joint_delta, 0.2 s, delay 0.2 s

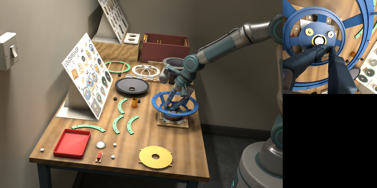R joints 4 12 120 13 29 61, 542 -12 53, 34 8 -94, 91 23 35, 13. Torso joints 15. Base. Camera 185 1121 762, 35 -80 -49, -90 -44 8

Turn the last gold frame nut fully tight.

R465500512341478837487 B500500500
